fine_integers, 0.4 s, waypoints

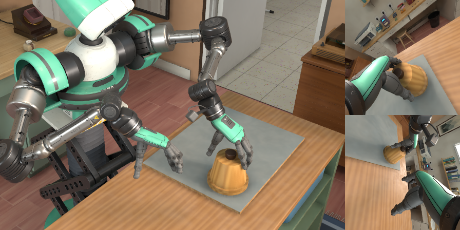R 520 -176 1039, 30 -17 -94, 49 87 0, 93, tips 15 -8 124, 21 98 127, 4 102 125, -12 102 122, -27 100 104. L 580 60 980, 0 -2 -100, -97 -25 0, 96, tips 15 11 124, 21 -107 124, 4 -106 125, -12 -105 122, -28 -103 103. Base. Camera 1215 -888 1877, -56 62 -55, 73 69 3
52004,-17648,103906,7156,27050,-1206,9343,1512,-842,12419,2097,9776,12661,388,10227,12534,-1226,10247,12201,-2745,10048,10438,58000,5985,97978,24753,-19120,186,9600,1511,1052,12356,2081,-10725,12357,417,-10606,12505,-1216,-10507,12171,-2791,-10308,10295,0,0,0

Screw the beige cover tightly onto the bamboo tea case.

51979,-17652,103890,7156,27051,-1198,9409,1516,-848,12433,2119,10177,12594,392,10243,12533,-1220,10216,12194,-2760,10176,10406,58300,6111,97500,30430,-7246,13,9555,1506,969,12362,2077,-10446,12419,410,-10457,12524,-1212,-10506,12173,-2817,-10380,10241,-2,-10,-2
